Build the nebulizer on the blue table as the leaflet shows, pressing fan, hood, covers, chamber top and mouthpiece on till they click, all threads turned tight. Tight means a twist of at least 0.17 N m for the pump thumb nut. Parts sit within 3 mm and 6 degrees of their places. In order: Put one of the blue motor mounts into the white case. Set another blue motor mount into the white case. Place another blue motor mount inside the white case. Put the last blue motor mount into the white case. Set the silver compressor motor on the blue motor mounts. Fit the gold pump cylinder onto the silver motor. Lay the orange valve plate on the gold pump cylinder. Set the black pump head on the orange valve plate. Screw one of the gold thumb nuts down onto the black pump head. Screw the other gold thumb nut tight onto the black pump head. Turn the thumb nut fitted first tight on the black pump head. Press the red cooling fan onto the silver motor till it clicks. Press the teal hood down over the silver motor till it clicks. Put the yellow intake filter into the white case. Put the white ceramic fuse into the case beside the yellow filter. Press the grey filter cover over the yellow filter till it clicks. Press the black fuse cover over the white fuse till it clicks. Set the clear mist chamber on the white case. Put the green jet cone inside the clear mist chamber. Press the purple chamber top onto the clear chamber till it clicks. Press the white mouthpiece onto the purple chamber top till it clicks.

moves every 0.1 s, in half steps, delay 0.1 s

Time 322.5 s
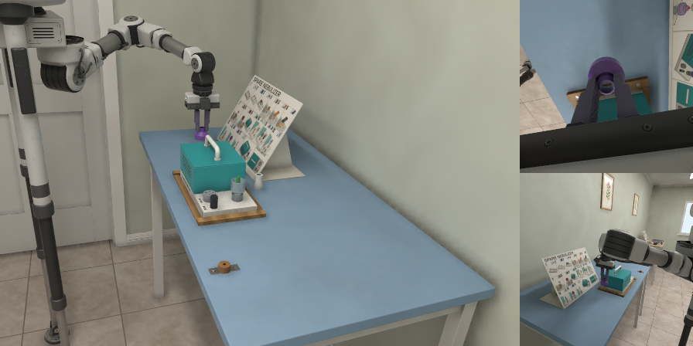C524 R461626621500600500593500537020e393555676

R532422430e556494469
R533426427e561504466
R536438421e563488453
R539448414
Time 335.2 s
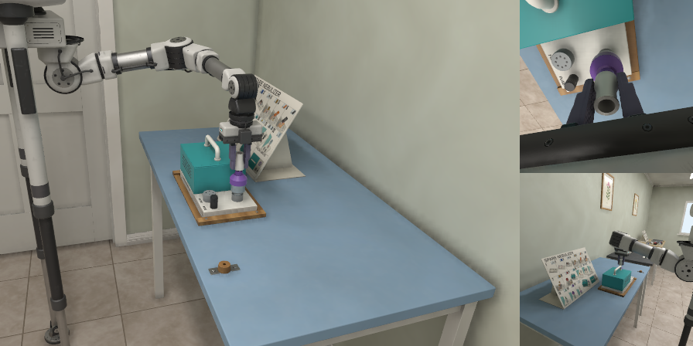C524 R495629547500600500593500537028e442564619

hold
R502500499
hold
R502504499
R500508500
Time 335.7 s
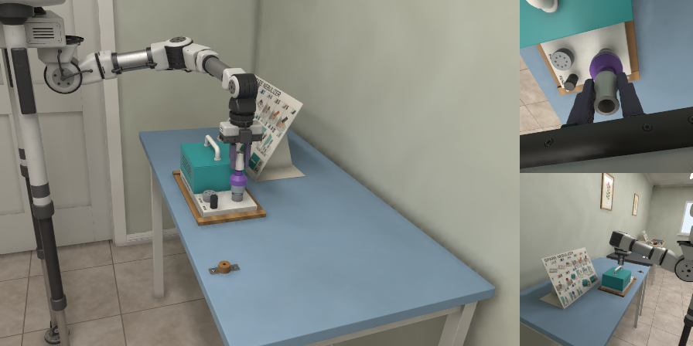C524 R495629546500600500593500537028e442565619

R500514500
R500516500
R500512500
hold
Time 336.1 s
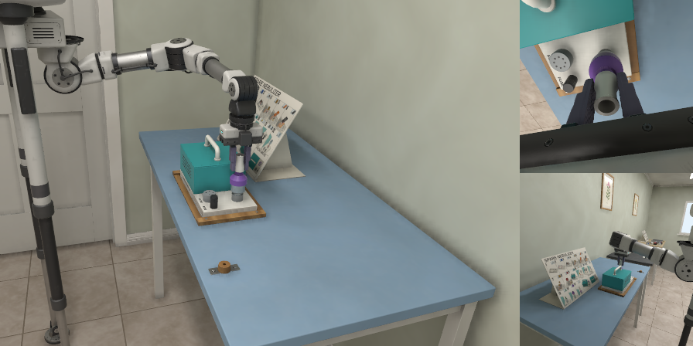C524 R495631546500600500593500537028e442565619

R500510500500500500500
hold
hold
R501498502
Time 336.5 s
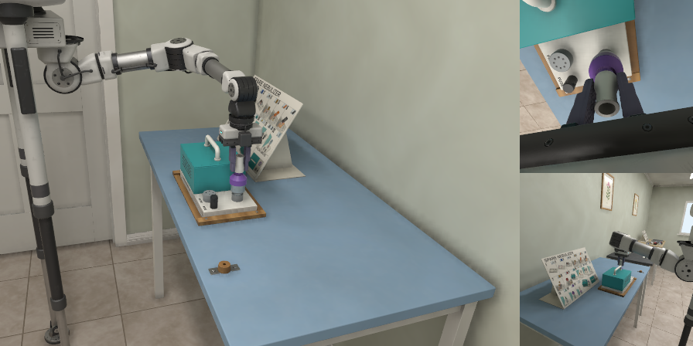C524 R495631546500600500593500537028e442565619

R501488502
R500486500
hold
hold
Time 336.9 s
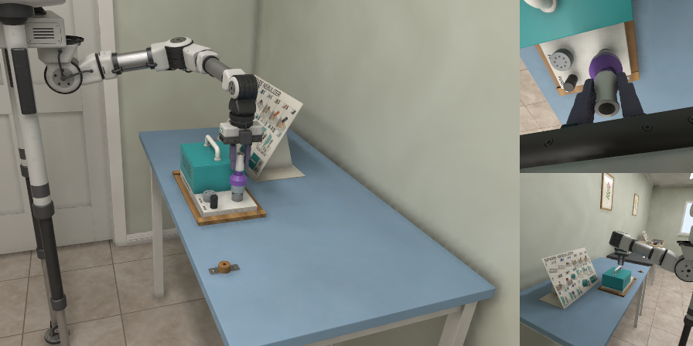C524 R495629546500600500593500537028e442564619

hold
R501500502492500498500
R501500502484500495500
R501504502486500496500
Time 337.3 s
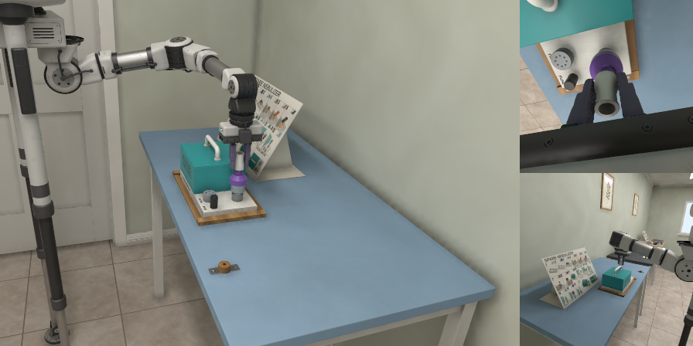C524 R495629546501600496593500537028e441565622

R500508500
R499514498
R500518500
hold
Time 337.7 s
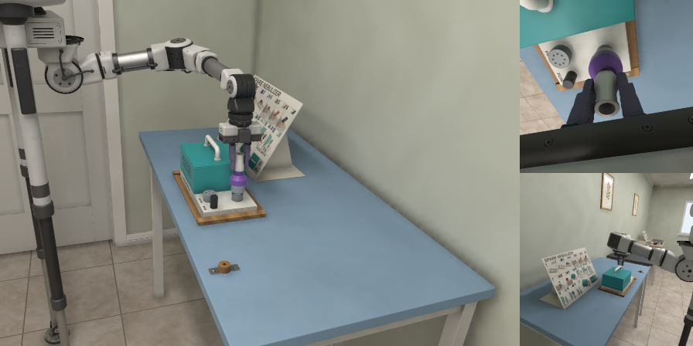C524 R495631546502600492593501537028e441567624

hold
hold
R500510500
R500514500
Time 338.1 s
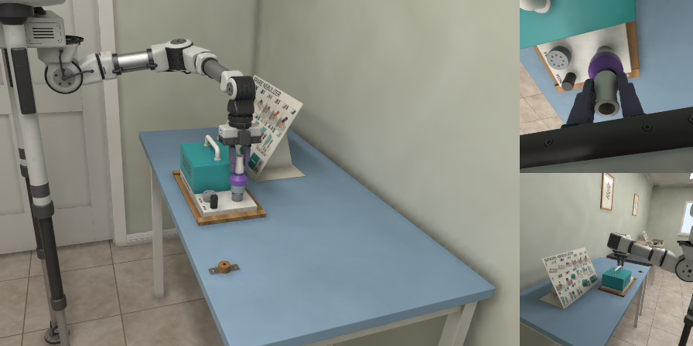C524 R496632546503600492593501537028e441567624

R500516500
R500518500
R500520500
R500522500
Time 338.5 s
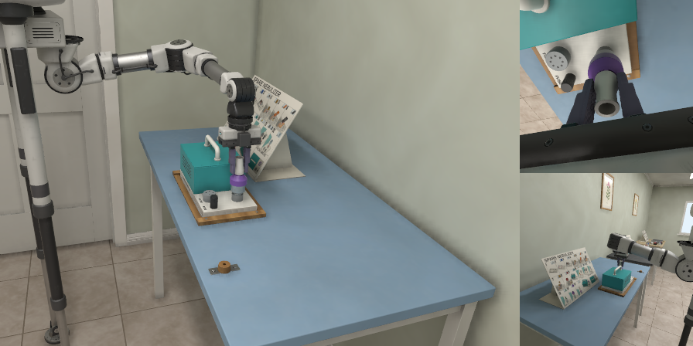C524 R495634546503600492593501537028e442568624

R500516500
hold
R501516502
hold
R501514502
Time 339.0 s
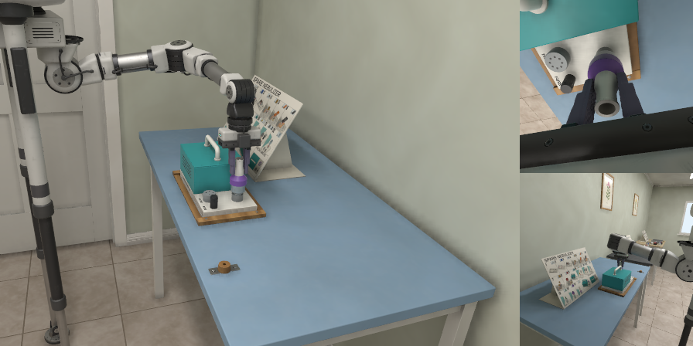C524 R495634546503600492593501537028e442568624

R500502500
R500492500
R500490500
hold
hold
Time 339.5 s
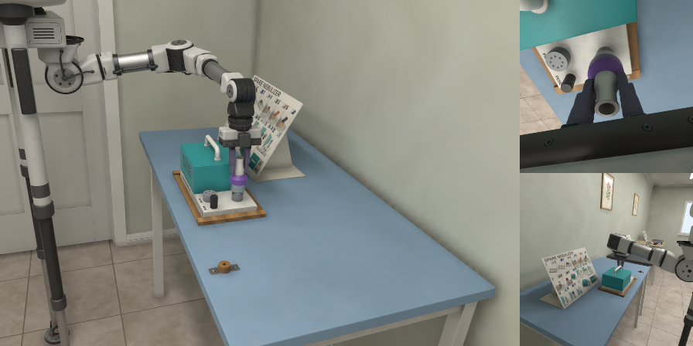C524 R495633546502600492593501537028e441567624

hold
R502506499
R500510500
R500508500
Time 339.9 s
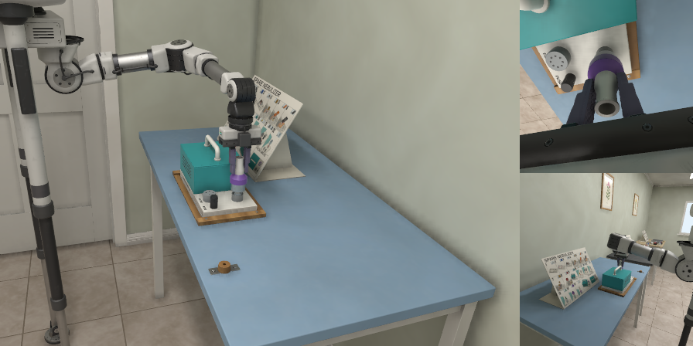C524 R496634546502600492593501537028e442568624

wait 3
R500502500500500500510
R500502500500500500508
hold
hold
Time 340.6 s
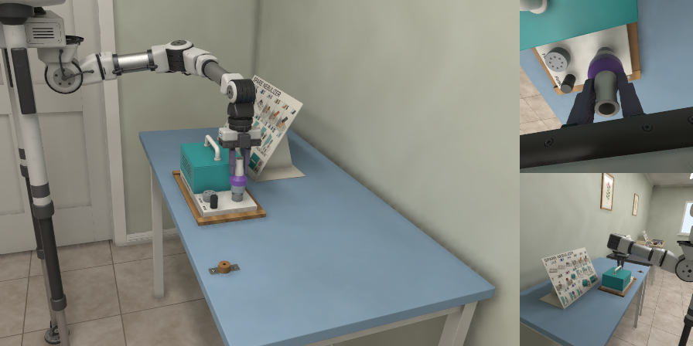C524 R495634546502600492593501537038e442568624

hold
hold
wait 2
R500476500
R500448500
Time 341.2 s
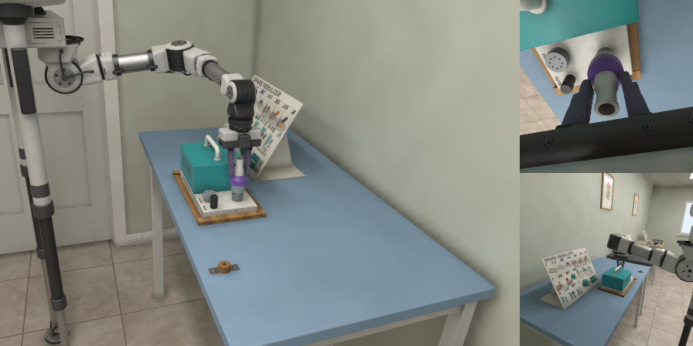C524 R495633546502600492593501537036e441567624

R500428500
R498422501
R500416500
R500416500
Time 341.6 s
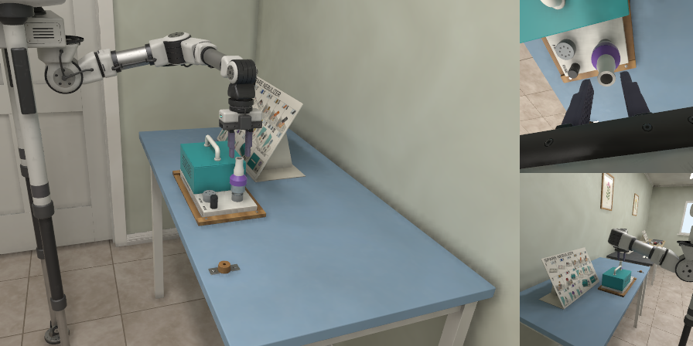C524 R496616546502600492593501537036e440559623

R499428498
R499442498
R500468500
hold
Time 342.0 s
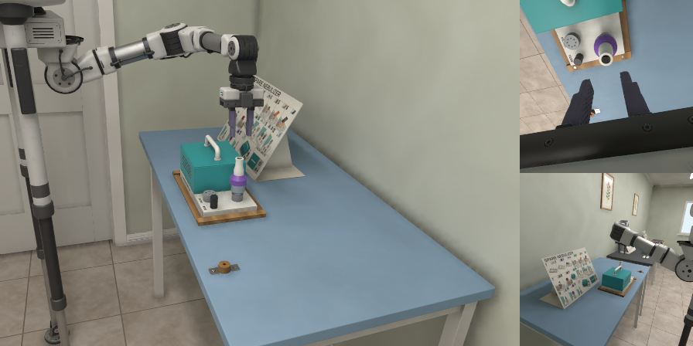C524 R495604546502600492593501537036e439554621

R500500500
hold
hold
hold
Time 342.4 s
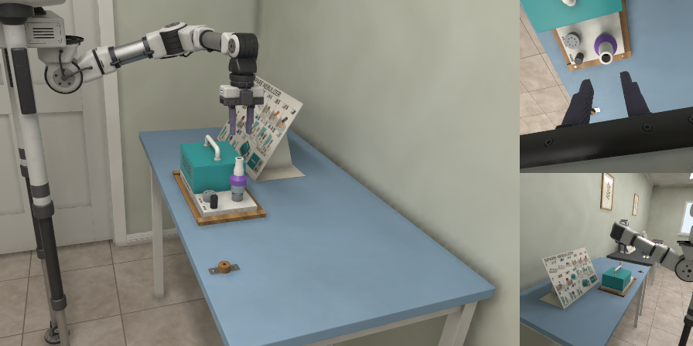C524 R495604546502600492593501537036e439554621

hold
hold
hold
hold
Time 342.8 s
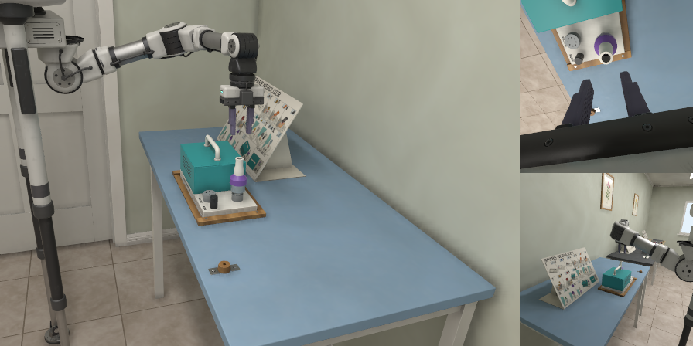C524 R495604546502600492593501537036e439554621

done
